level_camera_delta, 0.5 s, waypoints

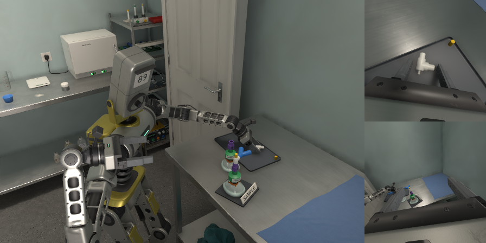R -125 515 723, 96 8 26, 26 -7 -96, 110. L 388 959 1336, 70 71 -13, -18 0 -98, 61. Base. Camera 981, -1 51 86, 100 3 0

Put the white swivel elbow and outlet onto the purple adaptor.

R500499500 L500500500500501500473 B500500500
